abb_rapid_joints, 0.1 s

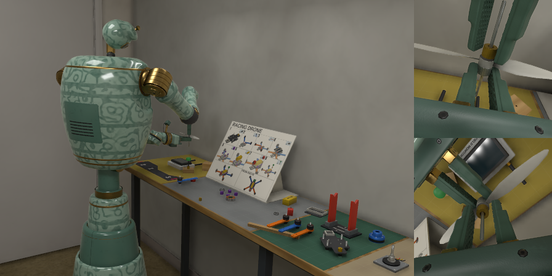R joints 55 6 -34 66 87 -141 146, 548 -128 1050, 0 1 -100, 87 49 0, 25. L joints 27 -4 -55 69 -56 -26 -90, 542 -125 1011, 86 -49 -11, -49 -87 0, 16. Torso joints 473. Base. Camera -1519 -1202 1483, 89 41 -20, 43 -90 3
T_ROB_R: MoveAbsJ [55.1,5.6,-34.1,66.5,86.8,-141.1,145.7], vmax, fine, tool0;
T_ROB_R: g_MoveTo 24.6;
T_ROB_L: MoveAbsJ [27.1,-3.9,-55.3,68.8,-56.2,-26.5,-90.5], vmax, fine, tool0;
T_ROB_L: g_MoveTo 16.1;
Set_torso [473.4];
Set_base [0.0,0.0,0.0];

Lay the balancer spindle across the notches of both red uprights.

T_ROB_R: MoveAbsJ [55.4,5.6,-34.3,66.3,87.0,-141.0,139.7], vmax, fine, tool0;
T_ROB_L: MoveAbsJ [27.1,-3.8,-55.3,68.8,-56.2,-26.5,-90.5], vmax, fine, tool0;
T_ROB_L: g_MoveTo 0.0;
Set_base [0.0,-0.1,0.0];
